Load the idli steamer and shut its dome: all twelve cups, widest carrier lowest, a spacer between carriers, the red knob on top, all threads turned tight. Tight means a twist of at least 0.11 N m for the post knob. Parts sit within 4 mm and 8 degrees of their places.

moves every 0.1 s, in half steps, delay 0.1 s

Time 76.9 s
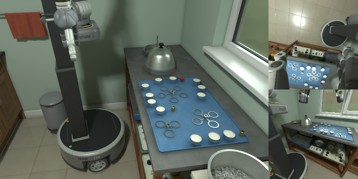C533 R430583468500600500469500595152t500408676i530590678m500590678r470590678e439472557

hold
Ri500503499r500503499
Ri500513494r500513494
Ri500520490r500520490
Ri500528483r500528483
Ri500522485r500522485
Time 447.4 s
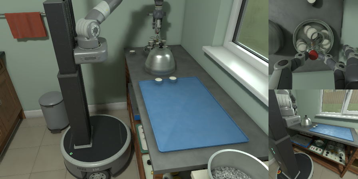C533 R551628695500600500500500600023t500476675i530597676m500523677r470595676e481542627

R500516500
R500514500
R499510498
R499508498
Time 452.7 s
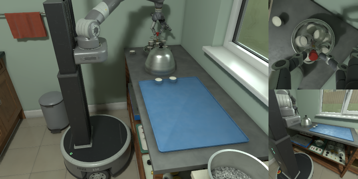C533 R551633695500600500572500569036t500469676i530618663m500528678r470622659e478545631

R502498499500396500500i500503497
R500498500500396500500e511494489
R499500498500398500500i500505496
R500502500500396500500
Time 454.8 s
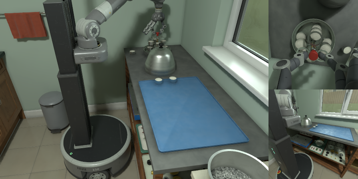C533 R551633695500600500404500473028t500474676i530620661m500525678r470621660e489542621

Rt500501500m500500501
Rt500506498i500503498m500490497r500502498
Rt500513495i500499501m500479492r500498501
R499500498500504500500t500518493i500495504m500472488r500495504
R500500500500522500500t500518493i500491507r500493505
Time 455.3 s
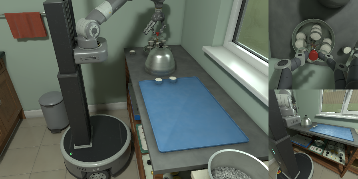C533 R551633695500600500403500474024t500476675i530619662m500522677r470616665e489542621

R500500500500546500500t500519493i500491506m500472489r500495504
R500498500500572500500i500492506r500497502
R500498500502592499500i500492505m500472488
R499500498502600499500i500492505r500499500
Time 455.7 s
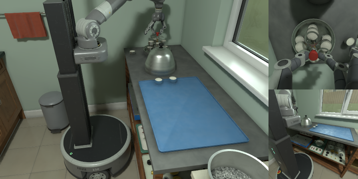C533 R551633695500600500401500515023t500476675i530610668m500522678r470608670e487542623

R499500498500602500500i500497502r500501499
R500498500500602500500i500496502
R500498500500602500500e481504518
R500498500500602500500
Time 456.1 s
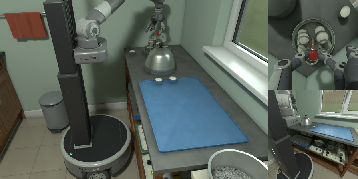C533 R551633695500600500441500581023t500476675i530603673m500522678r470603673e484542626

R500498500500602500500i500497501
R500498500502602499500
R500498500499602498500i500496502
R500498500500602500500i500496502
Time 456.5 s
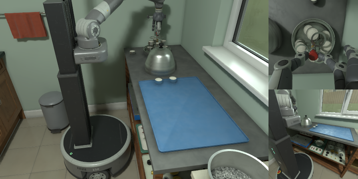C533 R551633695501600500525500597023t500476675i530599674m500522678r470603673e480543629

R500498500502604499500
R500498500502602499500
R500498500500602500500e481512518
R500498500500602500500
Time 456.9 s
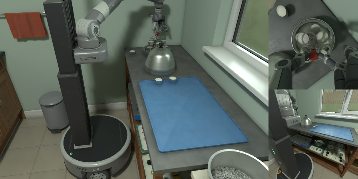C533 R551633695500600500581500559023t500476675i530596676m500522678r470603673e477545632

R500498500500602500500
R500498500500602500500
R500498500500602500500
R500498500502602499500
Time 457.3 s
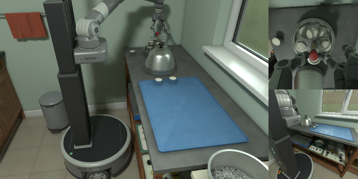C533 R551633695500600499597500475023t500476675i530596676m500522678r470603673e475548635

R500498500501602497500
R500498500499602498500
R500498500500602500500e487520516
R500498500500602500500
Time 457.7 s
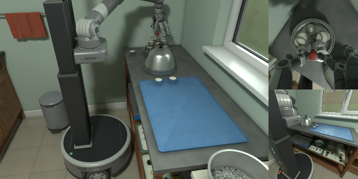C533 R551633695500600499559499419023t500476675i530596676m500522678r470603673e471551638

R500498500500602500500
R500498500502602499500
R499498498502602499500
R499498498500602500500
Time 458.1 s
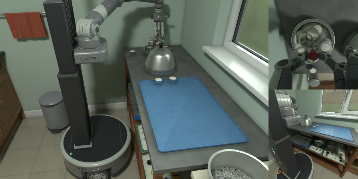C533 R551633695500600500484500401023t500476675i530596676m500522678r470603673e469554641

R500498500500600500500
R500498500500582500500e491520510
R499498498500558500500
R499498498500530500500
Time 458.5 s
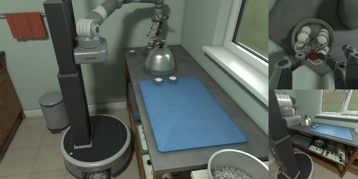C533 R551633695500600500426500433023t500476675i530596676m500522678r470603673e468558643

hold
hold
Rt500514495i500499500m500479492r500504498
R499498498500498500500t500505499m500492498r500501499
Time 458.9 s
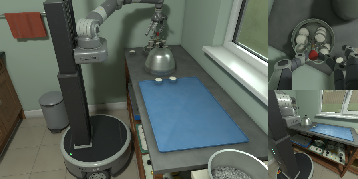C533 R551633695500600500421500439023t500476675i530596676m500522678r470604673e468558643

R499498498500488500500t500499500i500501500m500501500r500499500
R500498500500470500500t500498500i500501500m500502500r500499501
R500498500500438500500t500497500m500503500r500496502
R500498500500410500500t500496500m500504500r500497502
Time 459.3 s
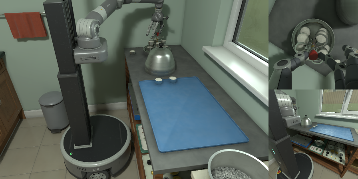C533 R551633695500600500439500421029t500473676i530596676m500525678r470603673e468557642

R499498498500398500500t500496500i500514492m500504500r500511493
R499500498500396500500i500517490r500515490
R500500500500396500500i500516490r500511492e507486491
R500500500500396500500t500499500i500515489r500512490
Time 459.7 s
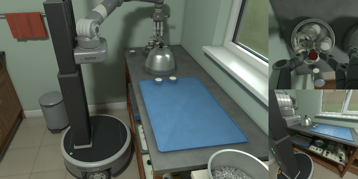C533 R551633695500600500523500403036t500470676i530613666m500529678r470614666e470552639

R500498500500396500500i500512490r500511491
R501498497500396500500i500509493
R500498500501398502500i500505496
R500500500500398500500
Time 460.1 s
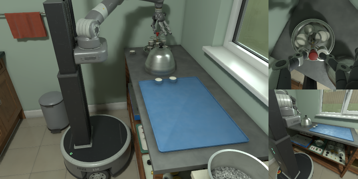C533 R551633695500600500586500448036t500469676i530624657m500529678r470624657e473549636

R500500500500396500500
R499498498500396500500
R499500498500396500500e512492491
R500500500500398500500
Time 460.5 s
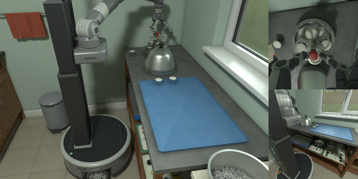C533 R551633695500600500599500516036t500469676i530624657m500529678r470624657e476546633

R500500500500398500500
R502498499500396500500
R499500498498396501500
R500498500498396501500
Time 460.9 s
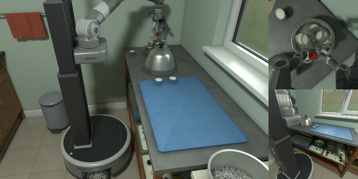C533 R551633695500600500557500582036t500469676i530624657m500529678r470624657e479544630

R500500500500398500500
R501500497500398500500
R499500498500396500500
R498500501500396500500e510496492
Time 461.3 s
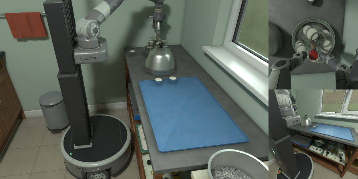C533 R551633695500600500472500596036t500469676i530624657m500529678r470624657e483543627

R500500500500398500500
R500498500500398500500
R502498499500396500500
R502500499500396500500
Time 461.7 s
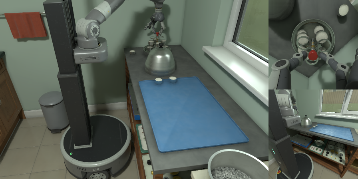C533 R551633695500600500417500555036t500469676i530624657m500529678r470624657e486542624

R500500500500396500500
R500500500500400500500
R499498498500420500500
R500500500500442500500
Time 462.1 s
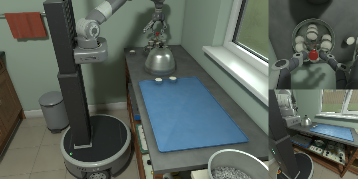C533 R551633695500600500401500486036t500469676i530624657m500529678r470624657e489542621

R500500500500470500500
hold
R500500500500500500500
hold
Rt500505500m500496500
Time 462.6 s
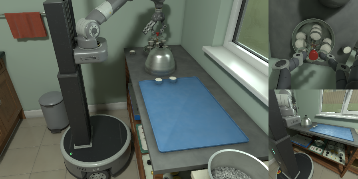C533 R551633695500600500404500473036t500469676i530624657m500529678r470624657e489542621

Rm500495500
Rt500505500m500495500
Rt500505500m500495500
Rt500505500m500495500
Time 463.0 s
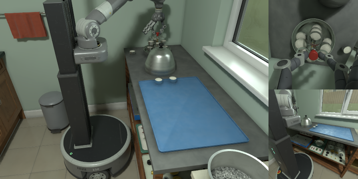C533 R551633695500600500404500473026t500475677i530624657m500524679r470624657e489542621

Rt500504499m500494498
Rt500511496i500495504m500483494r500497503
Rt500517493i500493506m500473488r500493506
R499498498500504500500t500519492i500492506m500471487r500493506
R499498498500522500500t500520492i500492506m500470487r500492506
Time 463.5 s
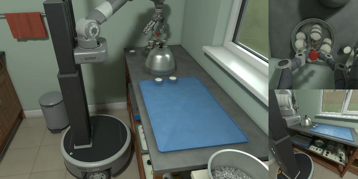C533 R551633695500600500403500476023t500476676i530617663m500522678r470618663e489542621

R499498498500544500500i500492506r500492506
R499498498500572500500i500492505r500492506e485500516
R499498498500594500500i500492505m500471488r500492505
R500498500500602500500i500492505r500493505
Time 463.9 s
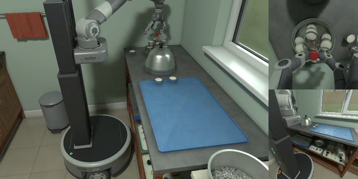C533 R551633695500600500403500525023t500476676i530608669m500522678r470610669e486542623

R499498498500602500500i500492505r500495503
R497498499500602500500i500492505r500496502
R498498501500602500500i500493503r500499500
R500498500500602500500i500496502r500498501
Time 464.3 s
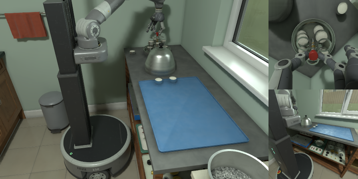C533 R551633695500600500449500586023t500476676i530599675m500522678r470604672e484543626

R500498500500602500500i500497501r500496502
R498498501500602500500i500497501
R500498500500602500500
R500498500500602500500r500497501
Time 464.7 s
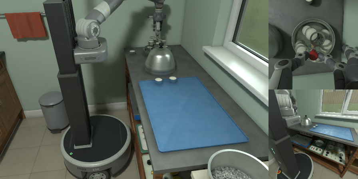C533 R551633695500600500525500597023t500476676i530594676m500522678r470600674e481544628

R500498500500602500500e482506515
R500498500500602500500r500497501
R500496500500602500500r500496501
R500496500500602500500
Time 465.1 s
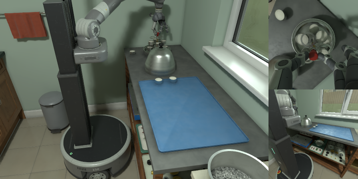C533 R551633695500600500586500551023t500476676i530594676m500522678r470596676e478545632

R500498500500602500500
R500496500502602499500e483508517
R500496500502602499500
R500496500500602500500
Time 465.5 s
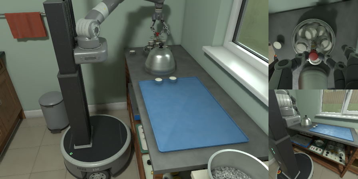C533 R551633695500600501597500475023t500476676i530594676m500522678r470594676e474547635

R500496500500602500500
R500496500500602500500
R500496500500602500500
R500496500500602500500
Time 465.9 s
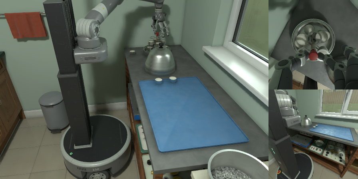C533 R551633695500600500551500414023t500476676i530594676m500523678r470594676e471550638

R500496500500602500500e487520516
R500496500500602500500
R499496498500602500500
R499496498502602499500
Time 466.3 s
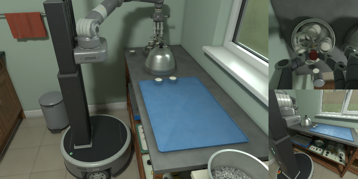C533 R551633695500600500475500403023t500476676i530594676m500523678r470594676e469554641

R499496498502598499500
R499496498500580500500
R499496498500558500500
R499496498500530500500
